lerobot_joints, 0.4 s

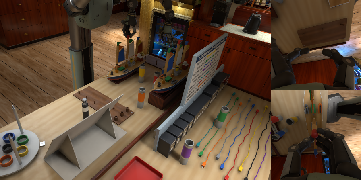R joints 127 12 -106 116 -66 31 21, 398 1 1161, -4 -1 -100, -99 10 3, 1, tips 0 -13 145, 23 11 146, 0 6 146, -23 6 147. L joints 118 38 -130 91 -68 22 115, 581 293 1069, 0 -1 -100, -91 43 0, 32, tips 0 26 129, 23 -103 129, 0 -24 131, -23 -103 129. Torso joints 828. Base. Camera 1187 -1312 1726, -38 72 -57, 86 51 7
{"right_j1.pos": 127.3, "right_j2.pos": 11.9, "right_j3.pos": -106.2, "right_j4.pos": 115.9, "right_j5.pos": -66.3, "right_j6.pos": 31.2, "right_j7.pos": 20.7, "right_grip.pos": 1, "right_thumb_x.pos": 0.0, "right_thumb_y.pos": -12.6, "right_thumb_z.pos": 144.8, "right_index_x.pos": 23.0, "right_index_y.pos": 11.3, "right_index_z.pos": 146.4, "right_middle_x.pos": 0.0, "right_middle_y.pos": 6.4, "right_middle_z.pos": 146.4, "right_ring_x.pos": -23.0, "right_ring_y.pos": 5.5, "right_ring_z.pos": 146.8, "left_j1.pos": 118.2, "left_j2.pos": 37.8, "left_j3.pos": -129.6, "left_j4.pos": 91.0, "left_j5.pos": -67.9, "left_j6.pos": 21.6, "left_j7.pos": 114.6, "left_grip.pos": 25, "left_thumb_x.pos": 0.0, "left_thumb_y.pos": 25.6, "left_thumb_z.pos": 129.2, "left_index_x.pos": 23.0, "left_index_y.pos": -102.6, "left_index_z.pos": 128.9, "left_middle_x.pos": 0.0, "left_middle_y.pos": -23.9, "left_middle_z.pos": 130.7, "left_ring_x.pos": -23.0, "left_ring_y.pos": -102.6, "left_ring_z.pos": 129.2, "t1.pos": 828.1, "forward.pos": 0.0, "left.pos": 0.0, "turn_left.pos": 0.0}

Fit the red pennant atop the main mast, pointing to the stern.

{"right_j1.pos": 127.3, "right_j2.pos": 12.0, "right_j3.pos": -106.2, "right_j4.pos": 115.9, "right_j5.pos": -66.2, "right_j6.pos": 31.1, "right_j7.pos": 20.8, "right_grip.pos": 11, "right_thumb_x.pos": 0.0, "right_thumb_y.pos": -21.1, "right_thumb_z.pos": 144.7, "right_index_x.pos": 23.0, "right_index_y.pos": 19.8, "right_index_z.pos": 146.6, "right_middle_x.pos": 0.0, "right_middle_y.pos": 15.9, "right_middle_z.pos": 146.5, "right_ring_x.pos": -23.0, "right_ring_y.pos": 14.6, "right_ring_z.pos": 146.9, "left_j1.pos": 118.2, "left_j2.pos": 37.8, "left_j3.pos": -129.6, "left_j4.pos": 91.0, "left_j5.pos": -67.9, "left_j6.pos": 21.6, "left_j7.pos": 114.6, "left_grip.pos": 25, "left_thumb_x.pos": 0.0, "left_thumb_y.pos": 25.9, "left_thumb_z.pos": 129.5, "left_index_x.pos": 23.0, "left_index_y.pos": -102.6, "left_index_z.pos": 128.9, "left_middle_x.pos": 0.0, "left_middle_y.pos": -23.8, "left_middle_z.pos": 130.5, "left_ring_x.pos": -23.0, "left_ring_y.pos": -102.7, "left_ring_z.pos": 129.4, "t1.pos": 828.1, "forward.pos": -0.1, "left.pos": -0.1, "turn_left.pos": 0.0}
